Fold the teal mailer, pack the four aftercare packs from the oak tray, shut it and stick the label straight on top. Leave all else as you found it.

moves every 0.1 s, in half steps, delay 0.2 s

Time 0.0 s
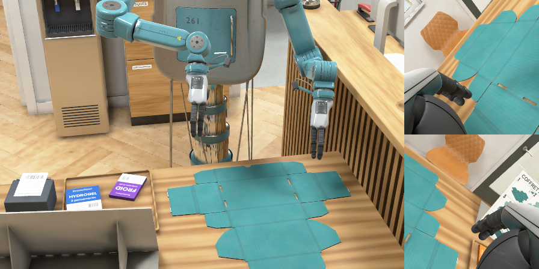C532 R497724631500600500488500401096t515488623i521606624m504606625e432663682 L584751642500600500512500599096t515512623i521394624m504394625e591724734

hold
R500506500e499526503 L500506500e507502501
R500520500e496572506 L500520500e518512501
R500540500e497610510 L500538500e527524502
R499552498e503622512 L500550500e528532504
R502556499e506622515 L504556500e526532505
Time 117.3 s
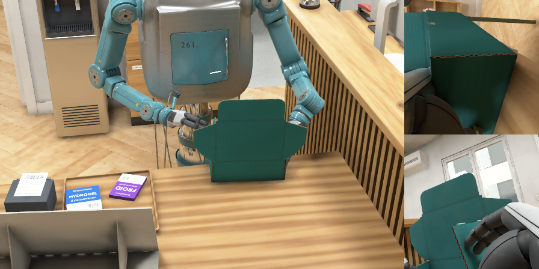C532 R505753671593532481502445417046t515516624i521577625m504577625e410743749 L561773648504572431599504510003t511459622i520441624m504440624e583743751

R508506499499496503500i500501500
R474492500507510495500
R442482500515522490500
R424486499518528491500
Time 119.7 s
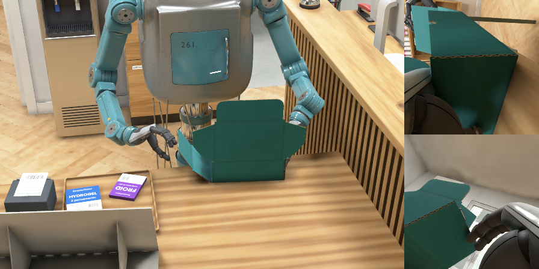C532 R472762650570540441530408473059t515510624i521584625m504584625e409744746 L561773648504572431599504510003t511459622i520441624m504440624e583743751

hold
R501502497
hold
R506500498
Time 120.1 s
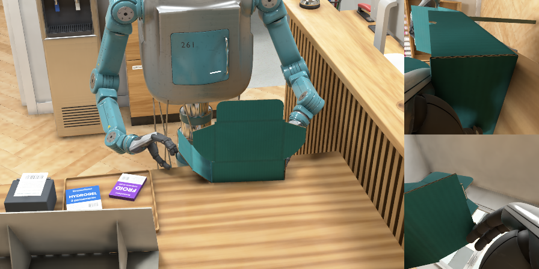C532 R473764645570540441531408475059t515510624i521584625m504584625e411745741 L561773648504572431599504510003t511459622i520441624m504440624e583743751

R525500498
R548498500
R557496503
R559498502e536510505
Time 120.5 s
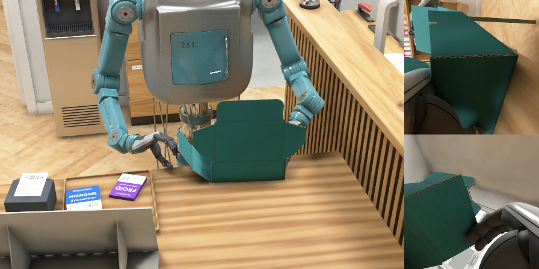C532 R478763645570540441531408475059t515510624i521584625m504584625e413745741 L561773648504572431599504510003t511459622i520441624m504440624e583743751

R559498502
R559496502500502500500
R555492502
R548490500501500502500
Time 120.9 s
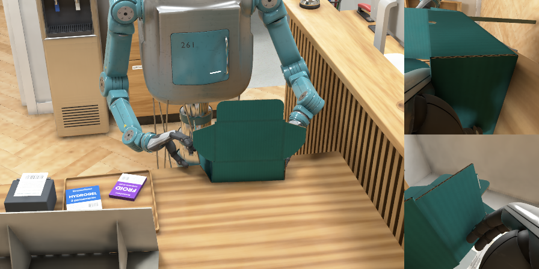C532 R490762646569540440531408474059t515510624i521584625m504584625e421747741 L561773648504572431599504510003t511459622i520441624m504440624e583743751

R541490501499500509500
R537490500498498516500
R532492498497498525500i500500501
R524496497496498532500
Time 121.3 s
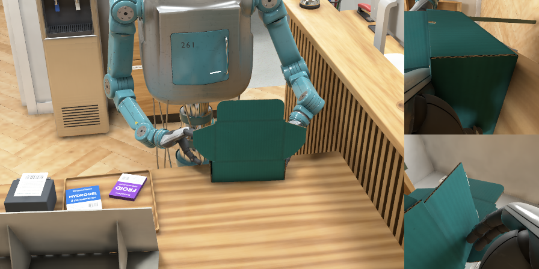C532 R499760646567544440536410475059t515510624i521584625m504584625e422748739 L561773648504572431599504510003t511459622i520441624m504440624e583743751

R524498497495498536500
R527498498493498537500t500502500i500498500m500498500
R527498498493496537500t500505500i501499500m500499500
R525500498495496536500t500511499i501495499m500497499
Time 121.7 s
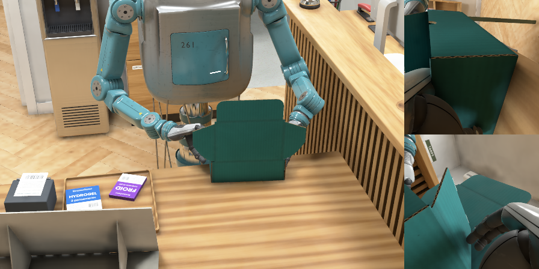C532 R504759646555557438558421479059t515510624i520584626m504584625e410744727 L561773648504572431599504510003t511459622i520441624m504440624e583743751

R520506496495498536500t501517498i500491499m500494499
R519512499496498538500t500497500i501500500m500499500
R519512499496496538500
R521512498496494538500t501495501i501500500m500499501
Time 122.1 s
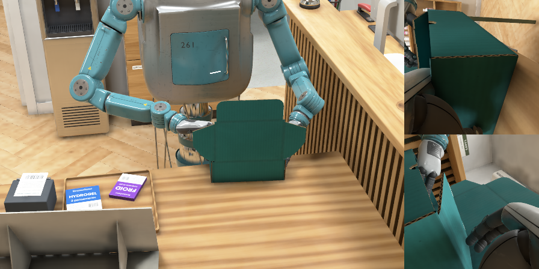C532 R507760646539566436577438483046t514518624i520579625m504579625e401731701 L561773648504572431599504510003t511459622i520441624m504440624e583743751

R518514497496492538500t501500500m500500501
R512514497498492538500t501508500i500495500m500498500e526454436
R507514497497494536500t501509500e527456444
R505516496497494536500
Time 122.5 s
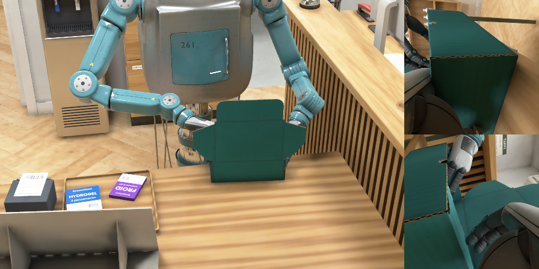C532 R510762646522573435592462488051t515514624i521579625m504580626e406722686 L561773648504572431599504510003t511459622i520441624m504440624e583743751

R505516496498494533500t500508499i500495499m500498499
R505514496499494529500t501508499i500494499m500497500
R503510497500496517500t501508499i500494499m500497500
R503506497500498506500t501509499i500493500m500497500
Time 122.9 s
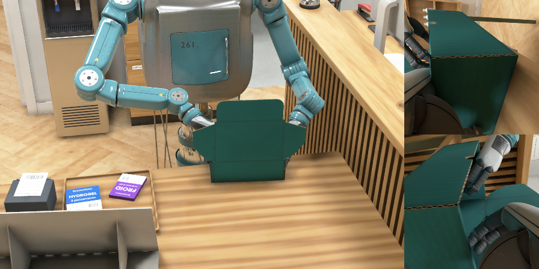C532 R509765645507574434599484493043t515519624i520576625m504578625e411715678 L561773648504572431599504510003t511459622i520441624m504440624e583743751

Rt501510498i500492499m500497499
Rt501510498i500491499m500497499
Rt501512498i500491498m500497499
Rt501513498i500491499m500497500
